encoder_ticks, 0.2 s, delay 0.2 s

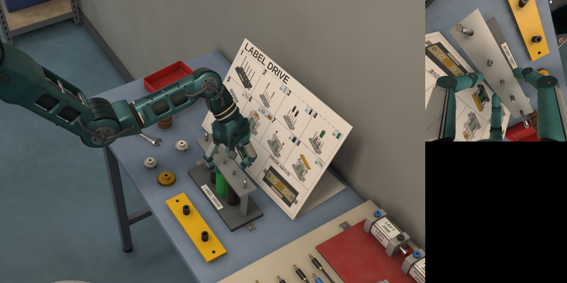R joints 10 28 74 -32 -79 -127, 556 -146 131, -2 -1 -100, -44 90 0, 57, tips 0 -34 151, 37 22 153, -29 17 151. Torso joints 839. Base. Camera -37 -922 1263, 39 56 -74, 82 -57 1
2164,2368,2896,1680,1153,600,57,0,-34,151,37,22,153,-29,17,151,839,0,0,2048

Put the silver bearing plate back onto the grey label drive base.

2164,2368,2876,1677,1170,610,42,0,-30,150,22,12,149,-22,12,149,839,0,0,2048
